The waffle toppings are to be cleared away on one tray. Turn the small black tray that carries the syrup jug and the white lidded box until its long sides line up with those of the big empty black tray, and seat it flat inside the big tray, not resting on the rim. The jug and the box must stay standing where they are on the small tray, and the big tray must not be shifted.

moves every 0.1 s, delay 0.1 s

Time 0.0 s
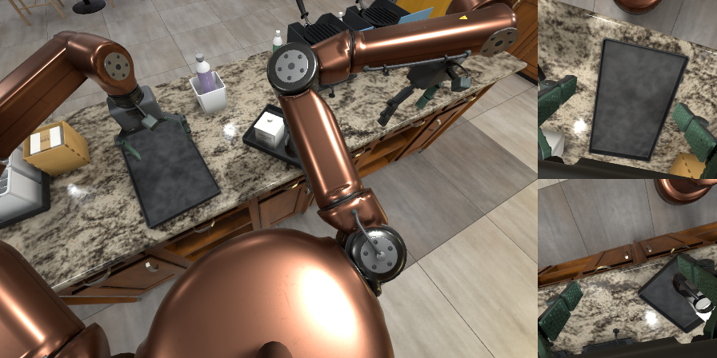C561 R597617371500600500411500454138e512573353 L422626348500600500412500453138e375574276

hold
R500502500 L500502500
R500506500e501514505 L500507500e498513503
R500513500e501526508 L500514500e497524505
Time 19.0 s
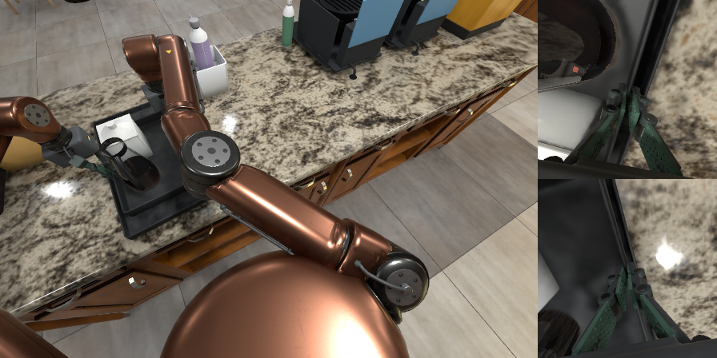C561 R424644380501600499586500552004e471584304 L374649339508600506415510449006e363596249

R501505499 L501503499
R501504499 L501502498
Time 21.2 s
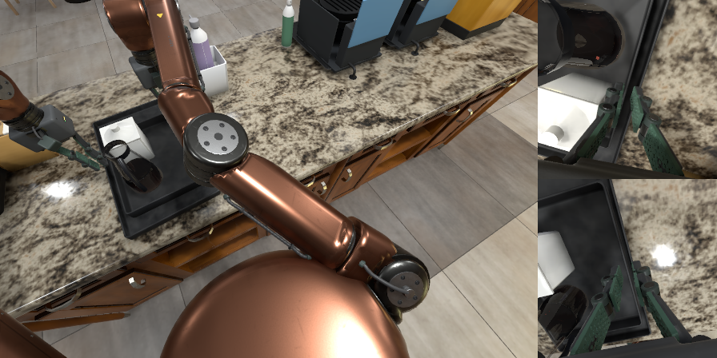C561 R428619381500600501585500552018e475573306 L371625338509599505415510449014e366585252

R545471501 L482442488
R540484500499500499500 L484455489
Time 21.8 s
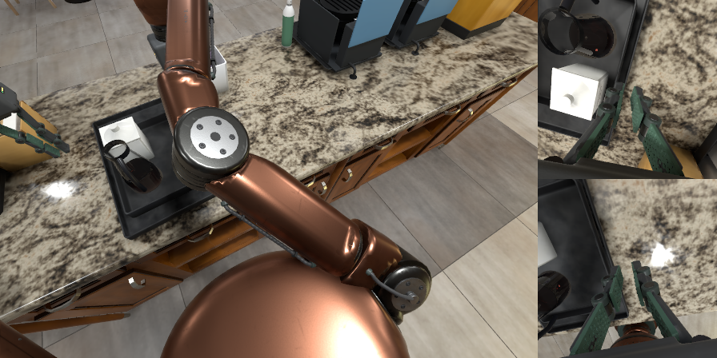C561 R443611381500600500585500552018e476565299 L365607334509599505415510449014e369576252

hold
hold
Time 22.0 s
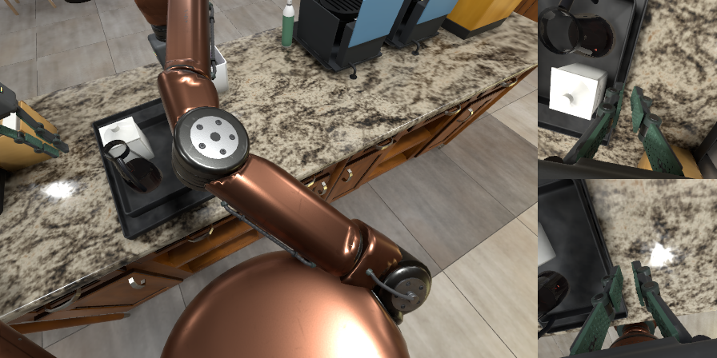C561 R444611381500600500585500552018e476565299 L365606334509600505415510449014e369576252

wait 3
R500501500 L501499500
hold
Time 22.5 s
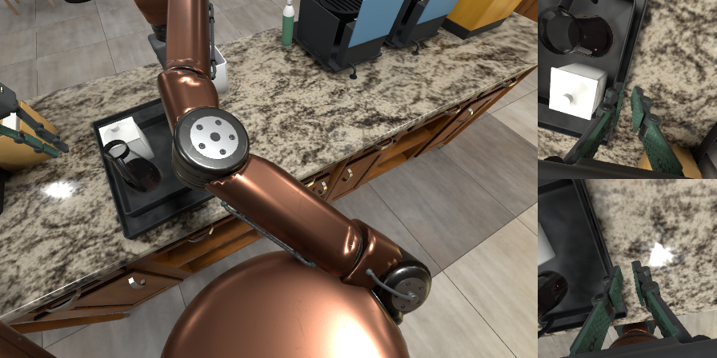C561 R444611381500600500585500552018e476565299 L365607334509600505415510449014e369576252

hold
R500500500
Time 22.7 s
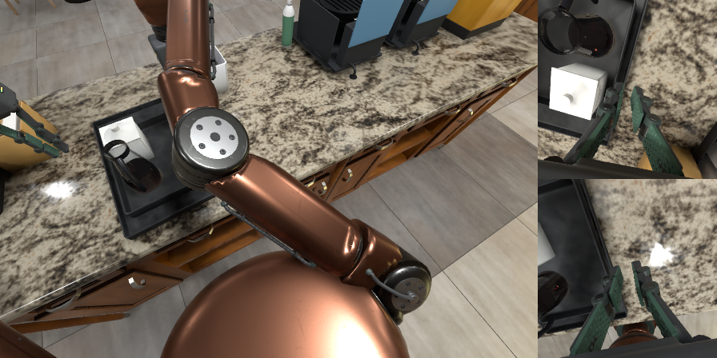C561 R444611381500600500585500552018e476565299 L365606334509600505415510449014e369576252

hold
hold
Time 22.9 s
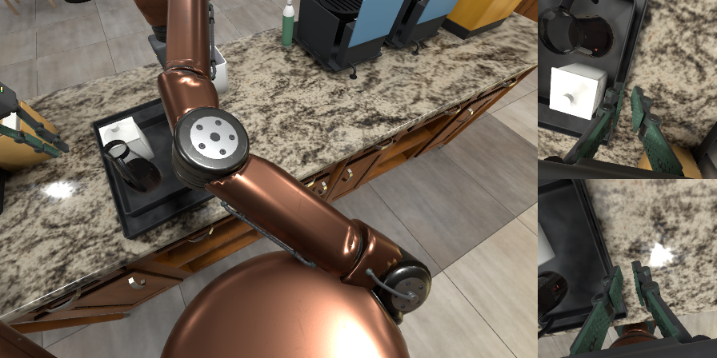C561 R444611381500600500585500552018e476565299 L365606334509600505415510449014e369576252

hold
hold
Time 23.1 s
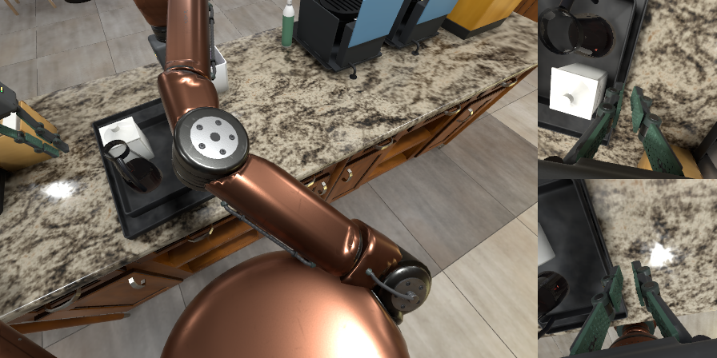C561 R444611381500600500585500552018e476565300 L365606334509600505415510449014e369576252

hold
hold
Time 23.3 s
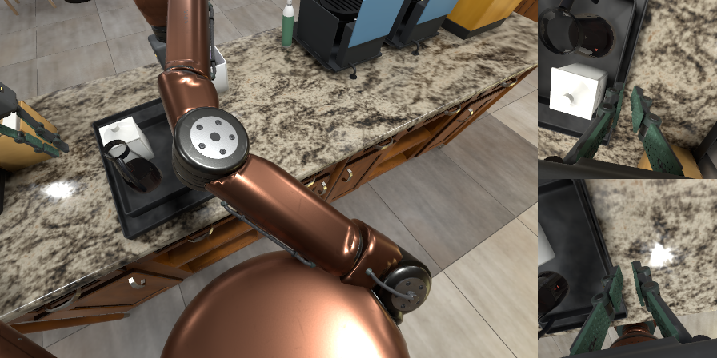C561 R444611381500600500585500552018e476565300 L365606334509600505415510449014e369576252

hold
hold
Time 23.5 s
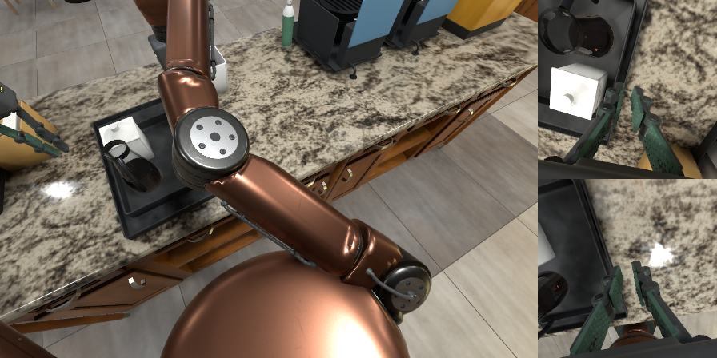C561 R444611381500600500585500552018e476565300 L365606334509600505415510449014e369576252

done
